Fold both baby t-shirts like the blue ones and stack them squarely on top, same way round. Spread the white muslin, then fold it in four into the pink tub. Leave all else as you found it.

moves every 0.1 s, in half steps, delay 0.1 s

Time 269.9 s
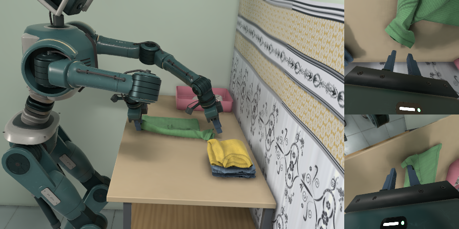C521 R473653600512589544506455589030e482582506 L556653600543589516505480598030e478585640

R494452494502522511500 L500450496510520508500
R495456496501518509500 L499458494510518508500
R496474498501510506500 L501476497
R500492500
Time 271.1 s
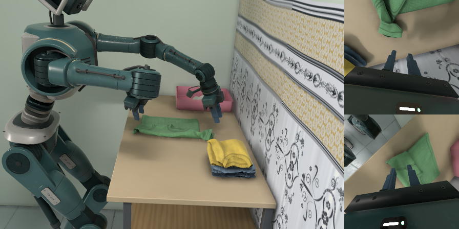C521 R472643602512590542540457581030e482579507 L554643603535593512539474589030e479579644

R506500529502534515500 L483500527503534517500e500492531
R505500532502534515500 L483500529503534517500
R505500532502532515500 L482500532505534516500
R504500533502532515500 L481502535505536516500
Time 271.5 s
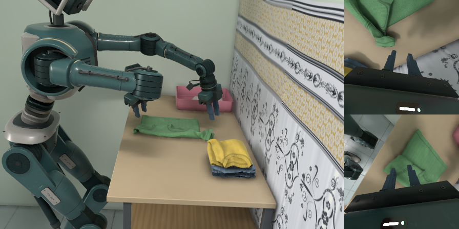C521 R474643609511591540566463565030e484583515 L550643610525597506565478573030e478578652

R505502535502532515500e505508532 L480504536505536516500
R504506537503532517500e503510540 L479506539505534516500
R506508541503532517500 L478508541506534517500
R506512544502534515500 L478512541504534518500
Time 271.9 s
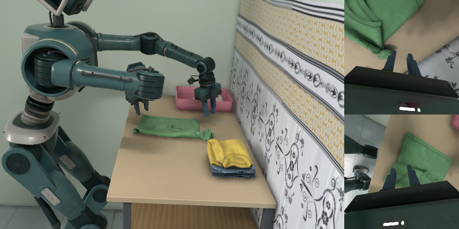C521 R475644616510591539581470550030e485584521 L546644617517599504581484556030e477578657

R506514544502534515500 L478516544503534517500
R505518546502532515500 L477518547505536516500e494500525
R506520548502532515500 L476520550505536516500
R505520551502532515500 L477520551505534516500
